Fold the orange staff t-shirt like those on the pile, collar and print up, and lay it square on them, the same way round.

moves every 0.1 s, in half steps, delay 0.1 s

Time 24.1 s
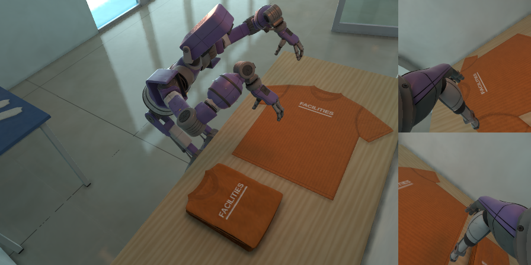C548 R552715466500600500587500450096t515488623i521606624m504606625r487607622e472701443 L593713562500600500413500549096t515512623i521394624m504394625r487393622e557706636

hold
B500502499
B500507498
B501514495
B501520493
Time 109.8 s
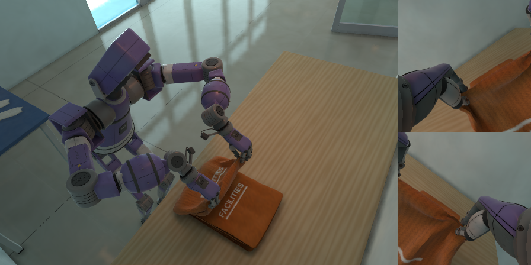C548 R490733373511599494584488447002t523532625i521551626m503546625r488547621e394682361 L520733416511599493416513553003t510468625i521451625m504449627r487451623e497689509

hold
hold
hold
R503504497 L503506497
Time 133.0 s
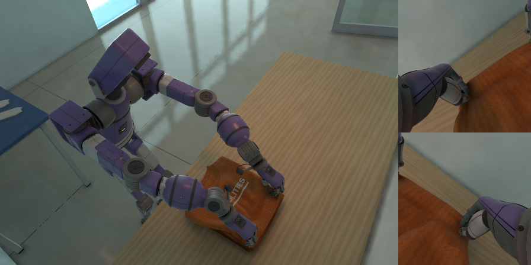C548 R519765351508599494582490444004t515537624i521556625m504556625r487557621e424705387 L550766396508599494418510557000t515461625i521446625m504446625r487451622e487706475

hold
R503504497500500498500 L503504497500500498500
R505504497499500496500 L505504497497500497500
R507504496497500497500 L507504494497500495500
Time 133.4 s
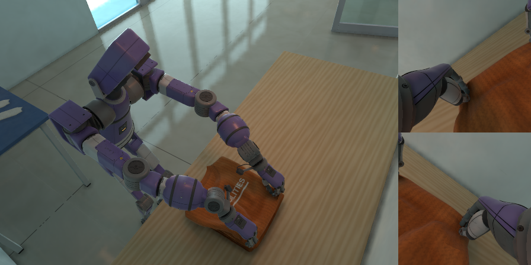C548 R520765351509599494582489444005t515537624i521556625m504557625r487557621e424705387 L550765396509599494418511556000t515461625i521446625m504446625r487451622e486706475

R507504494497502497500 L509502494
R507500494497500497500t500501500 L507500496497500497500
R505496497497500497500 L505496497497500495500
R503486497497500495500t500502500 L504486499
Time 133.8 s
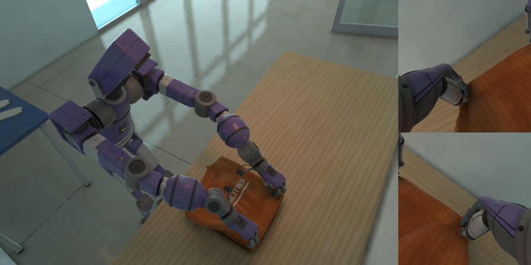C548 R521765350512599492582486444005t516536624i521556625m504557625r487557621e425705387 L552765395512599492419515556000t515461625i521446625m504446625r487451622e486707475

R502478498 L502478500497500497500
R498480498 L500480500
R498484502500498500500t499500500 L498484500500502500500
R496484501 L498482502t500502500i500498501m500498500r500492500
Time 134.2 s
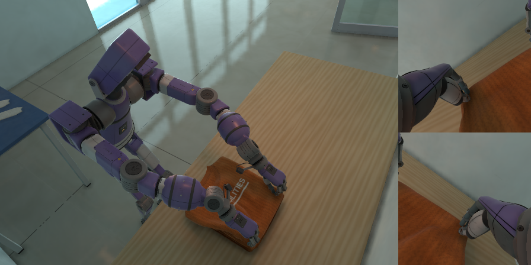C548 R521761350514599490581483444004t516538624i521557625m504557625r487557621e423703384 L552761395514599490419517556000t515461625i521446625m504445625r487451622e488705477

R494480501500496502500 L497480505500504502500
R490474500500496502500t500499500 L496474509502504502500
R487470499502494502500 L494470511502506502500e513476522
R481466498503494503500 L494466518502506502500
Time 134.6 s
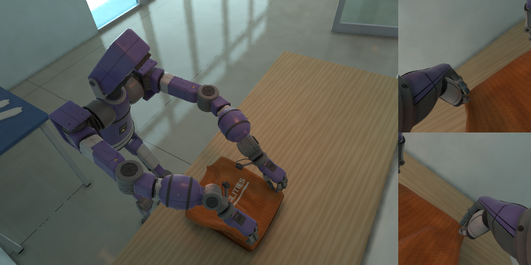C548 R520756350513599491583484447004t515538624i521557625m504557625r487557621e420700381 L551756396513599491420516559004t515463625i521444626m504443625r487444622e489703480

R473464500503494503500 L491464524503506503500
R467462499501492504500 L491464533503508503500
R462464496501492504500 L490464537503508503500
R458466497503492503500 L489466541503506503500
